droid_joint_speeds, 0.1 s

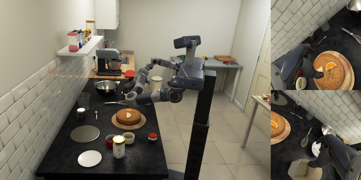R joints 82 85 -76 106 83 -68 9, 470 -329 252, 0 1 -100, 97 26 0, 50, tips 15 2 124, 15 91 125, 6 44 74, -10 40 66, -22 39 59. L joints -1 73 -68 90 32 -116 88, 487 -33 229, -1 0 -100, -94 -34 1, 55, tips 15 1 124, 15 -94 125, 6 -44 74, -10 -40 66, -22 -39 59. Torso joints 695. Base. Camera -27 1431 948, 27 -88 -40, -95 -31 3

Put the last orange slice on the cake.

done
